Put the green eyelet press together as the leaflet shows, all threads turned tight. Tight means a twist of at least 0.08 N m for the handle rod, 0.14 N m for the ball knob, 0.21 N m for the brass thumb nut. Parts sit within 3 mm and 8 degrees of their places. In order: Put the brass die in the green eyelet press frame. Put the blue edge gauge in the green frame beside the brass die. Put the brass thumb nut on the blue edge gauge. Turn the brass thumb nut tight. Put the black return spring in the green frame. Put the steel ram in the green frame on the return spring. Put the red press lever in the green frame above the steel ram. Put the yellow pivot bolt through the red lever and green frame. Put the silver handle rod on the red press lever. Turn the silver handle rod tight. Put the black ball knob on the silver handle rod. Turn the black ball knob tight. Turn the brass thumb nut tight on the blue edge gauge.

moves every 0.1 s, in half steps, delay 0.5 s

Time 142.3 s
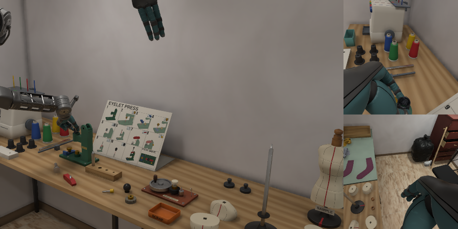C517 R488517525521588542536533413096t515488623i521606624m504606625r487607622e430478446 L379658698543580542581485444010t516472624i515438625m507455562r490457556e319589601

hold
Lt500494499i501505499
L500500500t499500500i500501500
Lt500502500i500498500
L501498498t500504500i500496500
L496482492t500510500i500488500m500500502r500501502
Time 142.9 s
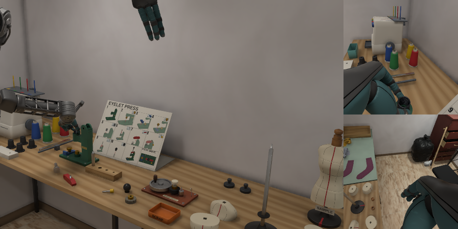C517 R488517525521588542536533413096t515488623i521606624m504606625r487607622e430478446 L380659697533581549582501443010t516472624i515437625m507455562r490457556e323591601

L491462489497502503500t500515500i500483500m500501507r500502506e470488501
L490432493482516511500t500512500m500502508r500502508e451470522
L492412498464530520500t500506500i500493500m500501507r500502506e444452545
L492410485452542527500m500500505r500501505e444442556
L491428463447546529500m500499504e453440554
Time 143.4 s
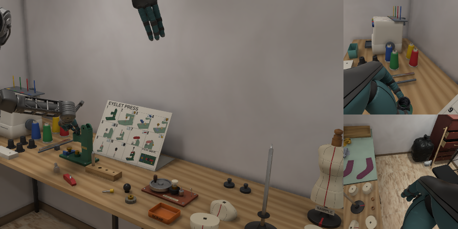C517 R488517525521588542536533413096t515488623i521606624m504606625r487607622e430478446 L380658696533581549583500444017t515476625i515432625m506455563r490457556e322590600

L484458445445550527500e461444544
L481484435447552523500
L478498432451560514500
L478504432456564501500
L476510436456566494500
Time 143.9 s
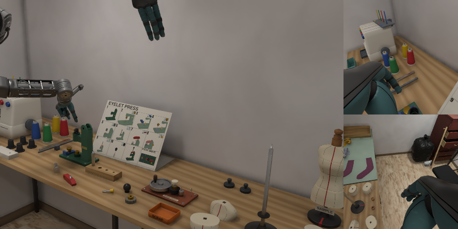C517 R488517525521588542536534413096t515488623i521606624m504606625r487607622e430478446 L378641692527594519568495427035t515488625i515419625m507457572r490460565e311582608

L478520438459566491500
L482532446469568484500e476492482
L485546449481568475500e482512463
L488562458487568469500e492516466
L492570472493568464500
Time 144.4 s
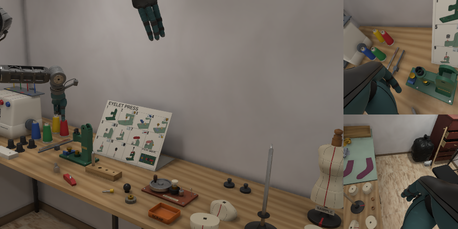C517 R488517525521588542536533413096t515488623i521606624m504606625r487607622e430478446 L372638673510594467527465410035t515488625i515419626m506456574r490460566e301570614

L494576486501568463500
L496580492510564461500
L499582496521556461500
L497580495528548459500
L496582492529546461500
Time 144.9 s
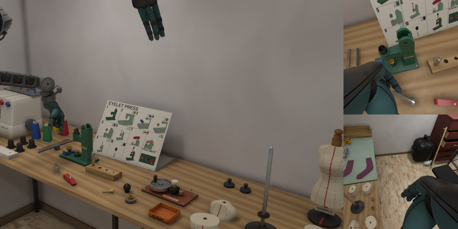C517 R488517525521588542536533413096t515488623i521606624m504606625r487607622e430478446 L367649659498583445464448422035t515488625i515419626m506456574r490460566e295568608

L496586492529544463500
L502576494524532472500
L503560490513516485500
L502538492
hold
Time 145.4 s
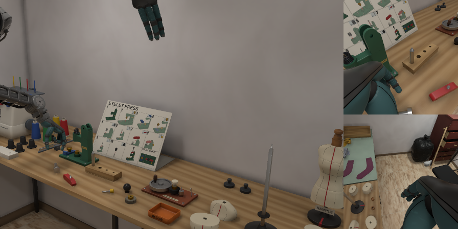C517 R488517525521588542536533413096t515488623i521606624m504606625r487607622e430477446 L366670658503590457417479449035t515488625i515419626m506456574r490460566e301576604

hold
hold
hold
L500502500t500499500i500501500
L501510498t500495500i500505500
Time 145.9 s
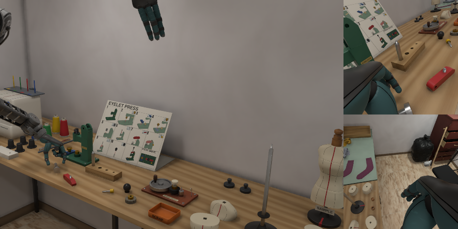C517 R488517525521588542536533413096t515488623i521606624m504606625r487607622e430477446 L367686656512594468407499464035t515488625i515419626m506456574r490460566e313586600

L501520496
L502526494i500505500
L504526495t500496500i500505500
L503524497502500501500t500496500i500505500
L501520496t500496500i500505500
L499512496t500495500i500505500
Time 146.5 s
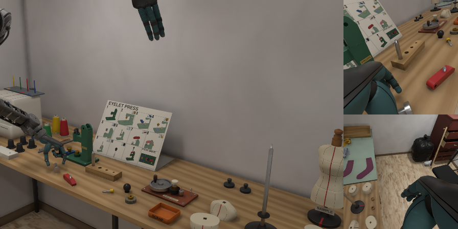C517 R488517525521588542536533413096t515488623i521606624m504606625r487607622e430477446 L367686656511594468407499464033t515487625i515420626m506456574r490460566e314587600

Lt500495500i500505500
Lt500495500i500506500
Lt500495500i500506500
Lt499495500i500506500
Lt500497499i500504499
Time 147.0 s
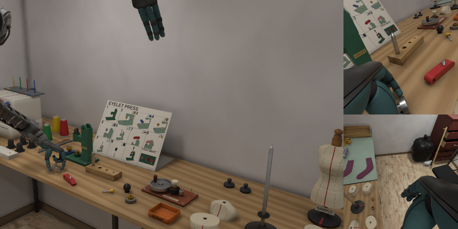C517 R488517525521588542536533413096t515488623i521606624m504606625r487607622e430477446 L367693655511594469407499464022t516479625i515429626m507456574r490460566e319589601

Lt500493498i501507498m500500498r500500499
L499498502t501488496i502511496m500500497r500500497
L499482504i502512497
L497464510t501487497m500500497r500500497
L493452515i501512497m500500497r500500497
